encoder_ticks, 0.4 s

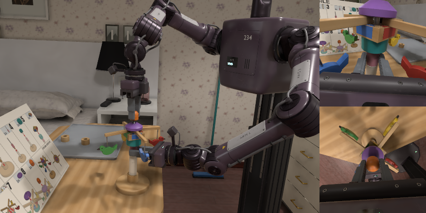R joints 113 7 -122 75 -67 30 -153, 554 -36 272, 0 0 -100, -76 -66 0, 29. L joints 54 33 -113 84 42 -1 64, 550 -32 140, 66 -74 -9, -75 -67 0, 27. Torso joints 802. Base. Camera 878 732 520, -47 -85 -25, -88 47 4
3339,2122,663,2904,1280,2387,310,29,2665,2418,759,3007,2522,2033,2780,27,802,0,0,2048

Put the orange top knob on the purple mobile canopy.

3327,2121,660,2902,1288,2377,313,0,2665,2419,759,3008,2521,2032,2780,0,802,0,0,2048
